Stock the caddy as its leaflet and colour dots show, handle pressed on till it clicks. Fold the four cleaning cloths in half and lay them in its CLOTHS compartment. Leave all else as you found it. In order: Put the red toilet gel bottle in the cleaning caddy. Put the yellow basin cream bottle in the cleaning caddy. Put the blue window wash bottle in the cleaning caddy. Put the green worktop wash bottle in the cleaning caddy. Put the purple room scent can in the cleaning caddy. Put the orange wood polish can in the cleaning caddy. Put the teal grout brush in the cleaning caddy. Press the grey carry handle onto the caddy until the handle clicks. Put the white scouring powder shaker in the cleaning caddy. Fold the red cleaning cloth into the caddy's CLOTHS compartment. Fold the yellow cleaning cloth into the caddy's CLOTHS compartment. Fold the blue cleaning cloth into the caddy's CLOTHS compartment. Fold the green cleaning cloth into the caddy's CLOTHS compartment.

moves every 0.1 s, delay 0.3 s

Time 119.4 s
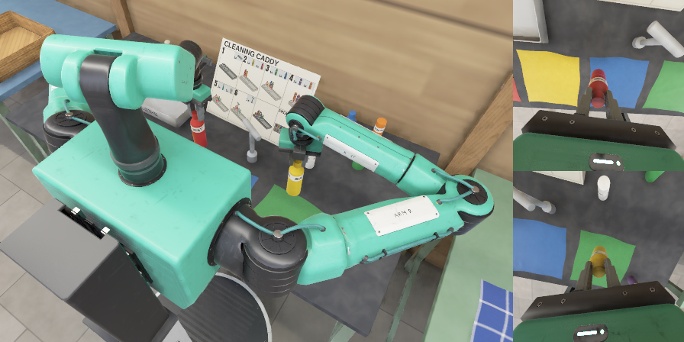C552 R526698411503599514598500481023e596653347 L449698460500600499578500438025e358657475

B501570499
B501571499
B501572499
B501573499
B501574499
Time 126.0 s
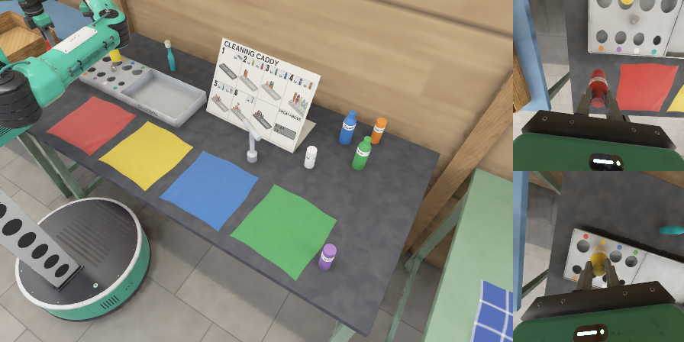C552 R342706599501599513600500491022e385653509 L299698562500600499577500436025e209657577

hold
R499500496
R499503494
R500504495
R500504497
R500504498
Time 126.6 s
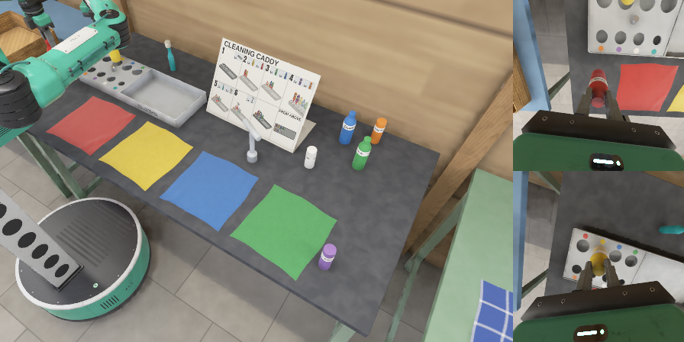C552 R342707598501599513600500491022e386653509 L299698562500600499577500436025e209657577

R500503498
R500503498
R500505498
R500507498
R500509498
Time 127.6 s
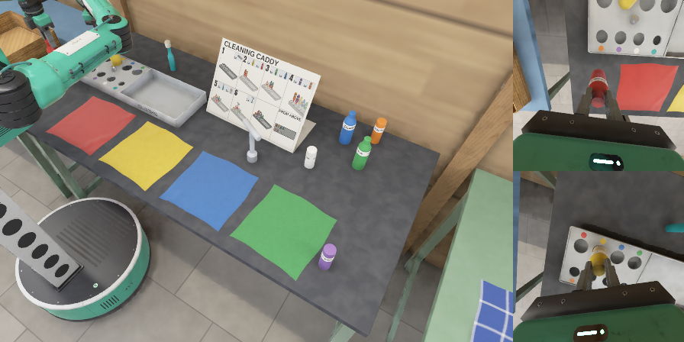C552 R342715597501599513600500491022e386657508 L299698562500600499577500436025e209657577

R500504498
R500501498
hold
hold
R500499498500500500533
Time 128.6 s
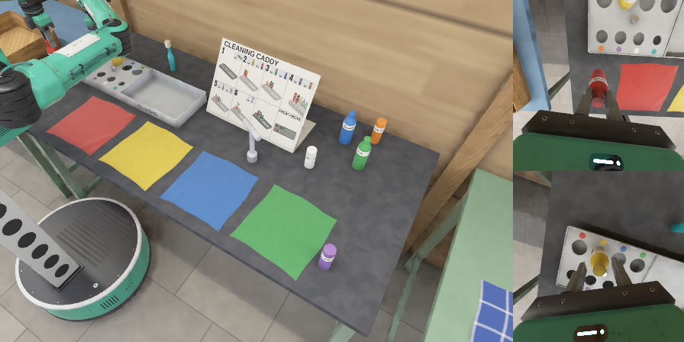C552 R342720597501599513600500491056e386660508 L299698561500600499577500436025e209657577

R501485498
R501474498
R503467496
R513468489500502500500
R524475481500504500500
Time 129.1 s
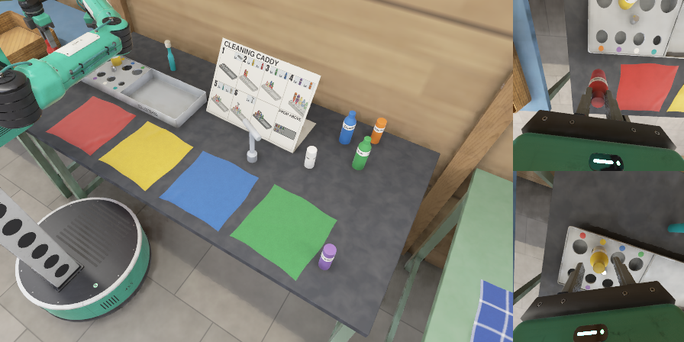C552 R342716597501599513600500491055e386658508 L299698562500600499577500436025e209657577

R534486475499505500500e535499483
R538495471499505501500e537504481
R539498470499505501500e538505477
R539498470499505500500 L500498499
R539499470498505500500 L503499503
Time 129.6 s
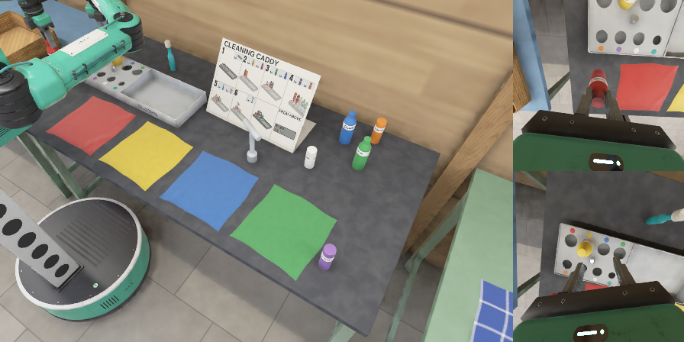C552 R354704588502599512599500485055e398652503 L299698561500600499577500436025e209657577

R539499470498505500500 L507499509
R539498471499505501500 L512499518500499500500
R539498471499506501500 L517499526
R539498471499506500500 L521500531501499501500
R538498471499505500500 L523500534501499501500
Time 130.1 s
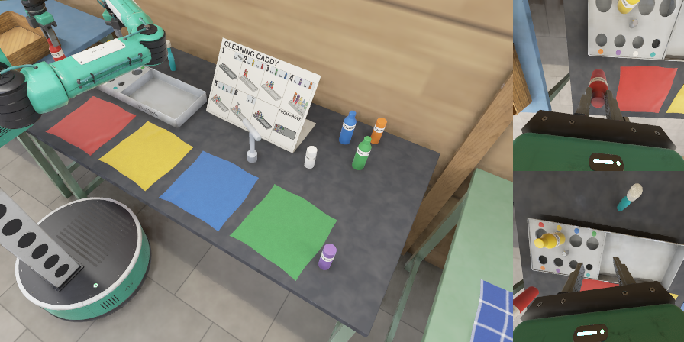C552 R375703572503599511597500476055e419653488 L301698565500600499577500437025e210658578

R535498473499505500500 L524500535501498500500
R531498476499504500500 L524499535
R523498482499503500500 L523499536501499500500e527497507
R514499488499502500500 L523500536501499500500e527497506
R506499494 L523500536501498500500e531497506
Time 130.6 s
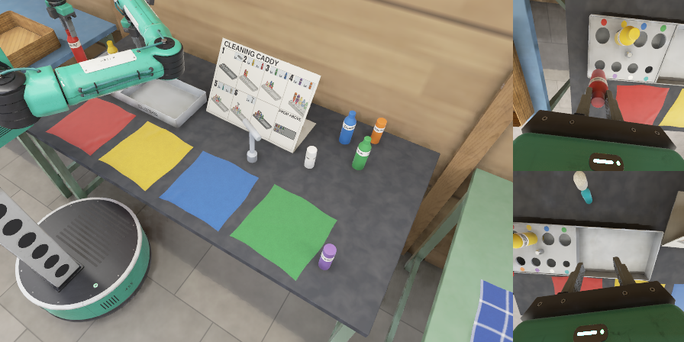C552 R395702557503600509594500466055e433653471 L314699583499600499579500439025e221659581

L522502535
L517510526501499500500
L511518516
L505518507
L501513501
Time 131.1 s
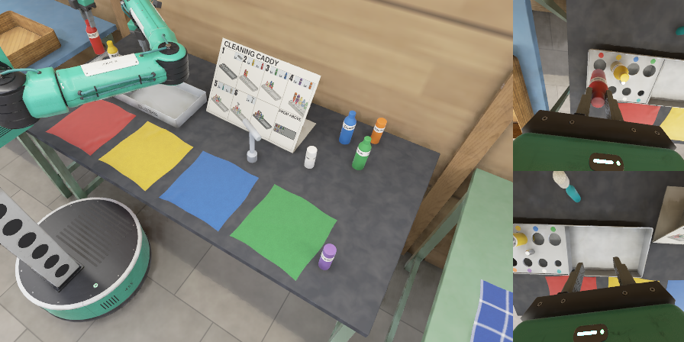C552 R400702553503600508593500464055e437653464 L327700603499600499581501441025e236658584

L499506498
L499501498
hold
hold
hold
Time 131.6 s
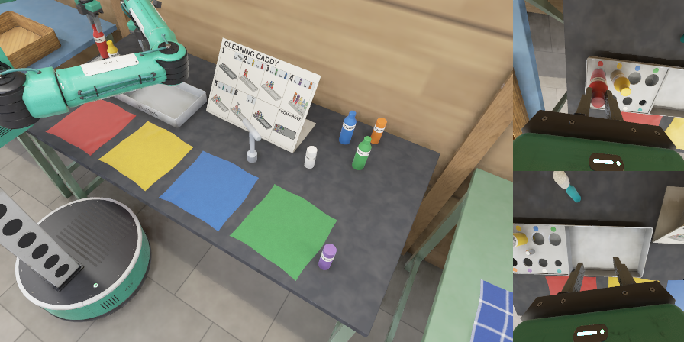C552 R400702553503600508593500464055e437653464 L329708606499600500581501441025e239661583

hold
R499499499
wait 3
L501500498
L501503497
L501504497
L500503498
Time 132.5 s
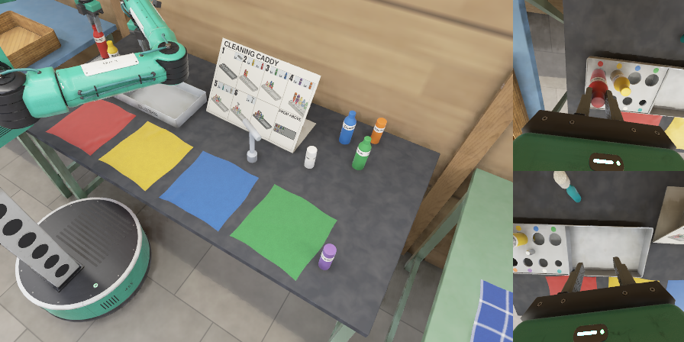C552 R400702553503600508593500464055e437653465 L329708606499600500581501441025e239661583

L500503498
L499503499
L499504499
L499505499
L500507498
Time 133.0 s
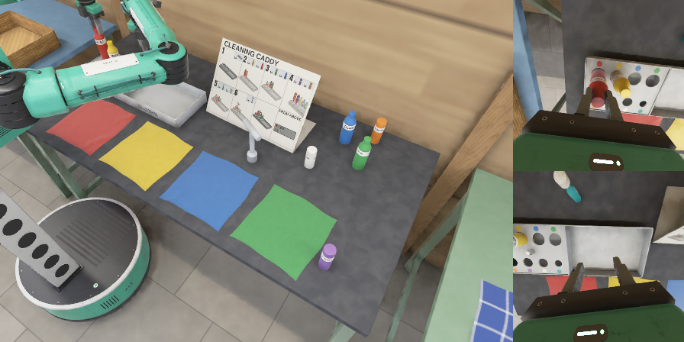C552 R400702553503600508593500464055e437653465 L329710605499600500581501441025e239662583

L500509499
L500511499
L500511498
L500511498
L499509499
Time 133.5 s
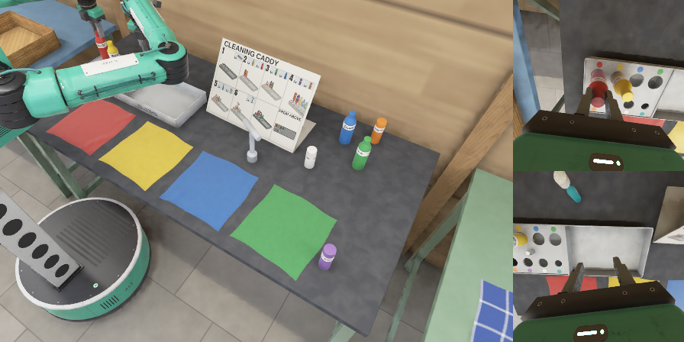C552 R400702553503600508593500464055e437653465 L329715605499600500581501441025e239664583

L499506499
L499503499
L500501499
hold
hold
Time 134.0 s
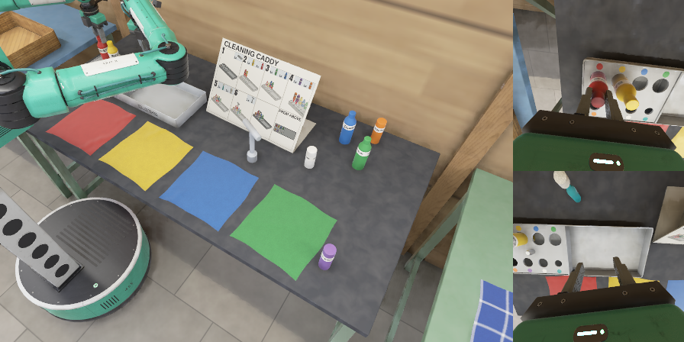C552 R400702553503600508593500464055e437653465 L329721605499600500581501441025e239667582

L500499498500500500527
hold
hold
hold
hold
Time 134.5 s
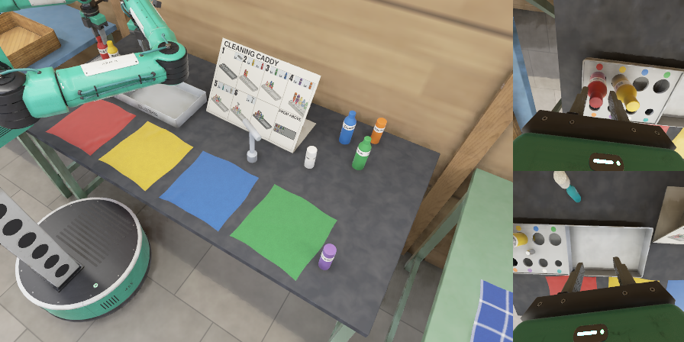C552 R400702553503600508593500464055e437653465 L329721605499600500581501441050e239667582

hold
hold
L499492499
L499484499e502491502
L500471499
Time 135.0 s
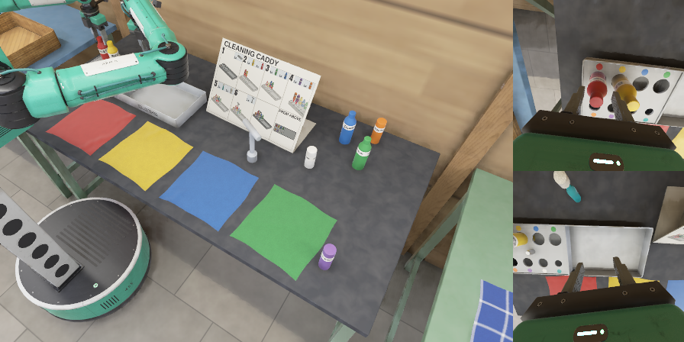C552 R400702553503600508593500464055e437653465 L329721605499600500581501441052e239667582

L499462497
L493464487500498499500
L487471478500496499500
R499499499 L487481479500496499500
L491488485
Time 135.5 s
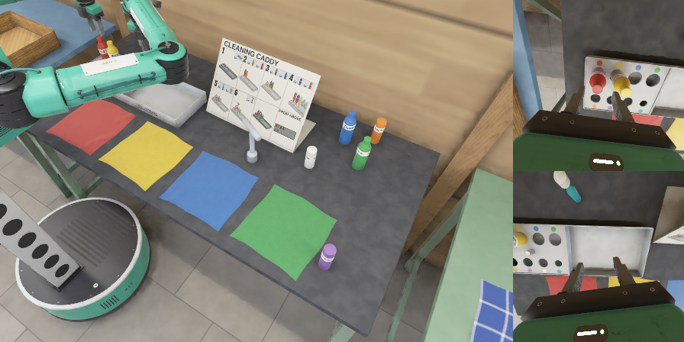C552 R400702553503600508593500464055e437653465 L329708604499600500581501441052e239662583

L495495492499499500500
hold
hold
hold
hold
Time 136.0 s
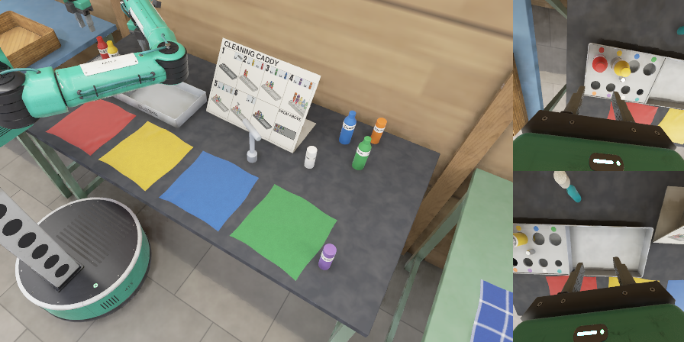C552 R400702553503600508593500464055e437653465 L323701596500600500584500445052e232660583

B500498500
B501493499
B502487498
B502482497
B502478496
B503473495
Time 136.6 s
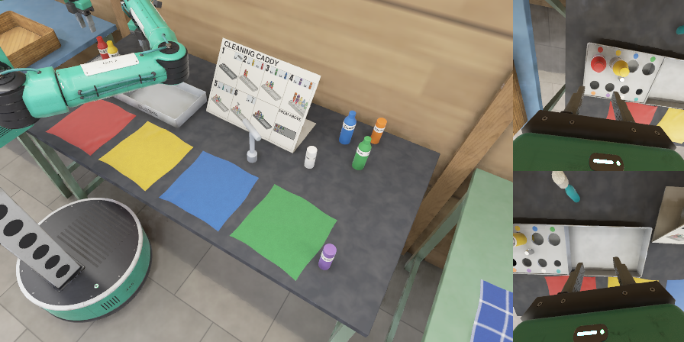C552 R401702552504600508593500464055e438653464 L325701596501600499584499445052e233660582

B504468495
B505464494
B505459493
B505455493
B506451492
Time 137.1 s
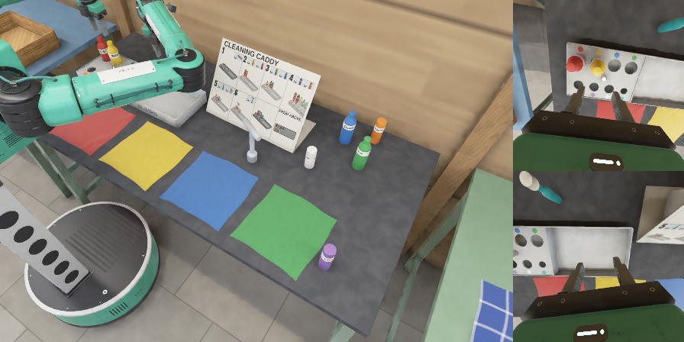C552 R416702544504600508593500462055e451653455 L341701588500600500583499444052e248660577

B506447491
B506444491
B507441490
B508438489
B508435489
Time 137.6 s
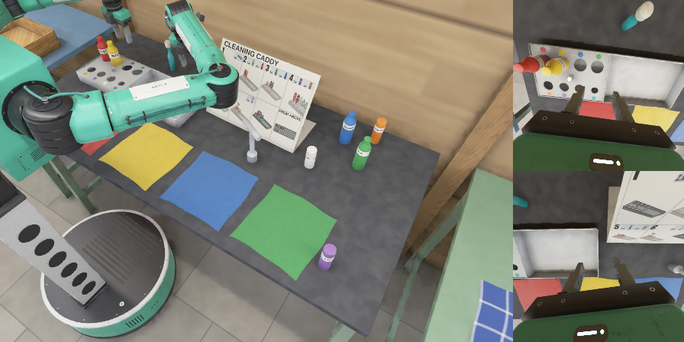C552 R444702527504600508591500459055e474653439 L370701574500600499581499441052e275660566

L501499498 B507433489
B508431489
B508430488
B508428488
B508427488
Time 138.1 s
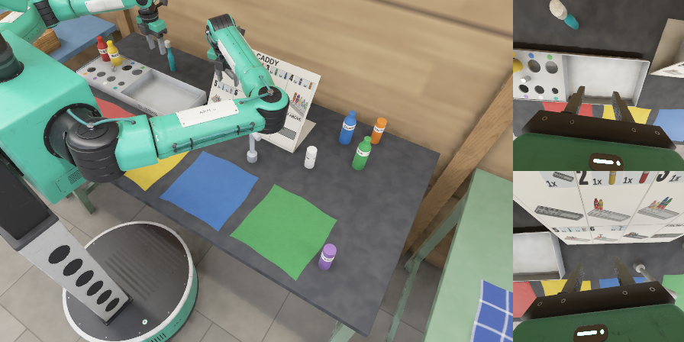C552 R479702504504600508590500456055e505653415 L407701554500600499578499438052e311660551

B509427488
B508427488
B508427488
B508428488
B508428488
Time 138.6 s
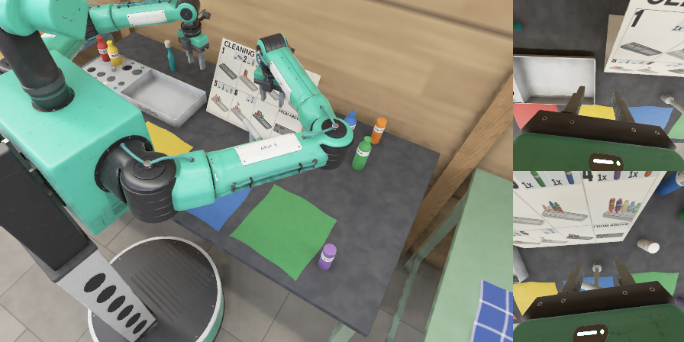C552 R518702477504600508587500452055e539653387 L448701530500600500575500434052e352660531

B508429488
B508431488
B508433489
B508436490
B507438490
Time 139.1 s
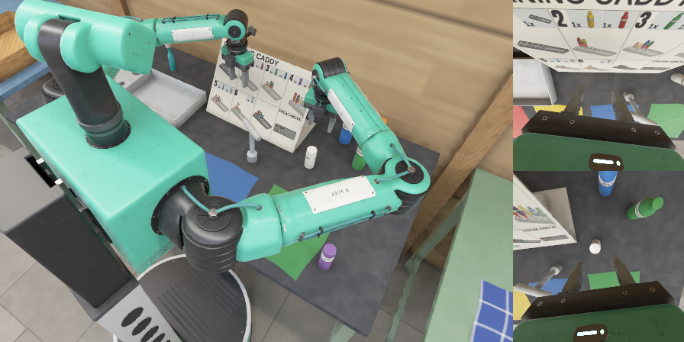C552 R555702447505600508585500448055e572653357 L488701504500600500572500431052e392660509

B507441490
B506445490
B506448491
B506451492
B506456493
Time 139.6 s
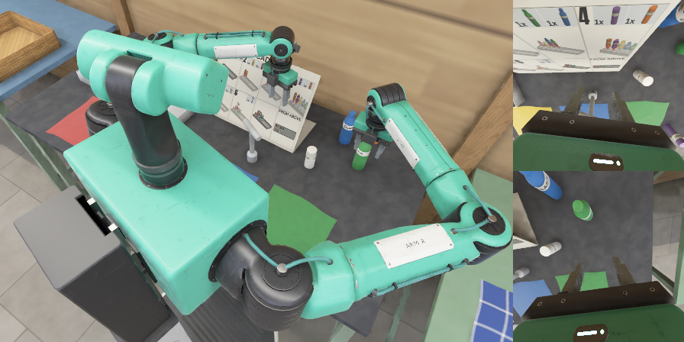C552 R586702421505600507583500444055e600653329 L521701480500600500569500428052e426660489

B505460493
B504464494
B503469495
B503473496
B503478496
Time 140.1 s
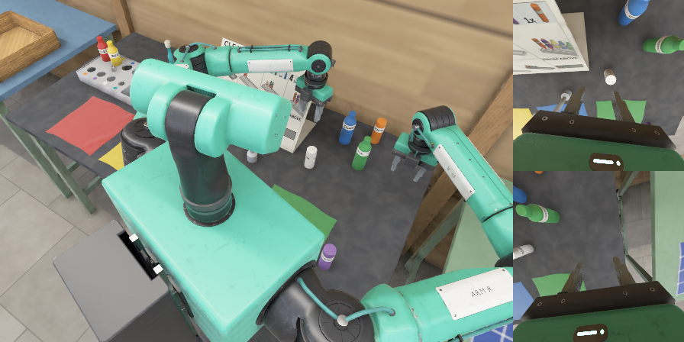C552 R608702401505600507581500442055e620653308 L545701462500600500567500426052e451660473

B502483497
B501488498
B501494499
hold
hold
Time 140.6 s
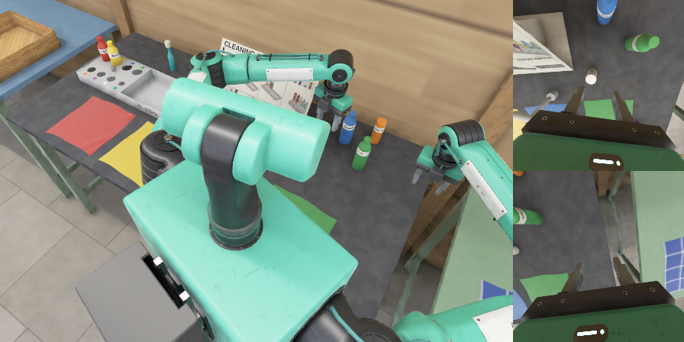C552 R619702390505600507580500441055e630653296 L556701452500600500566500425052e464660464

hold
hold
hold
L504500503
L509502510
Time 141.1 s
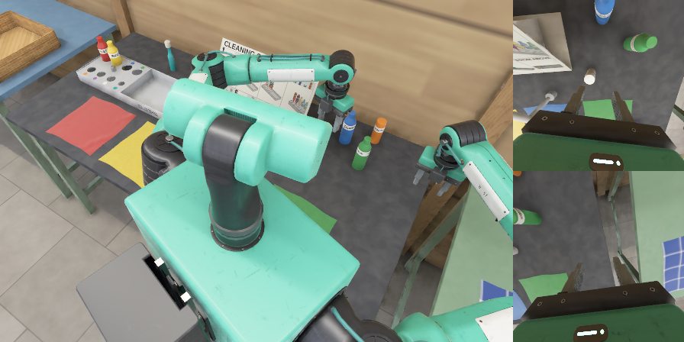C552 R619702390505600507580500441055e632653295 L557701452500600499566499425052e465660463

L516505518
L522508525
L527510530501499500500
L530510534
L531510535
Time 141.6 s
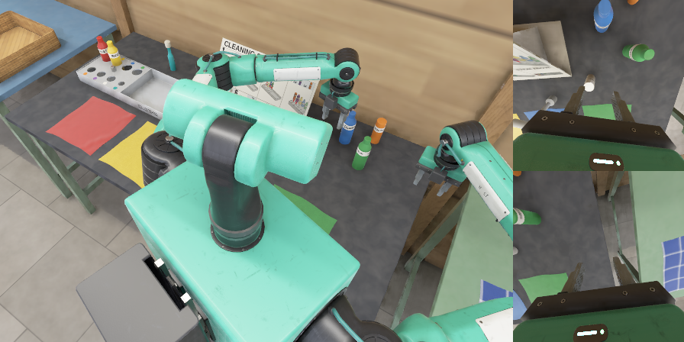C552 R619702390505600507580500441055e632653295 L563703458500600499566499425052e469660462

L531510535e539497488
L528510532e541495487
L525508528
L518505520
L511502512
